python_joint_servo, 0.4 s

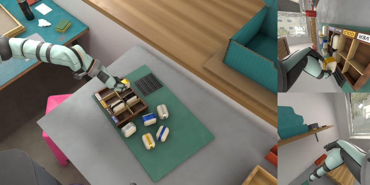R joints -47 111 74 140 -155 68 -48, 451 -253 400, 69 56 -45, 67 -73 12, 81, tips 13 -10 103, 18 89 104, 3 90 105. L joints 37 62 -37 107 73 -43 -41, 552 225 87, 68 10 -73, -14 99 0, 17, tips 13 -18 104, 13 -59 105, 6 -37 58. Torso joints 251. Base. Camera 406 -331 863, 20 52 -83, 90 -43 -6
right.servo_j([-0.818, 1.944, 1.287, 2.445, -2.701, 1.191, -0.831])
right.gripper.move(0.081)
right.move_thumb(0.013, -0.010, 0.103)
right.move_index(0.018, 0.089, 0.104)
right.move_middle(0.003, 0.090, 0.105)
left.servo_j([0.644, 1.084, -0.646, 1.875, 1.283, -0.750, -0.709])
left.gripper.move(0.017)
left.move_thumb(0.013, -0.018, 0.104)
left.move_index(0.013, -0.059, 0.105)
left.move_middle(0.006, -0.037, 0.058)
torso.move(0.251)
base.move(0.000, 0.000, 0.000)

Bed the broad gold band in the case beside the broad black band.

right.servo_j([-0.818, 1.944, 1.287, 2.446, -2.701, 1.192, -0.831])
left.servo_j([0.633, 1.075, -0.639, 1.881, 1.240, -0.755, -0.670])
left.gripper.move(0.002)
left.move_thumb(0.013, -0.022, 0.104)
left.move_index(0.013, -0.055, 0.104)
left.move_middle(0.006, -0.036, 0.058)
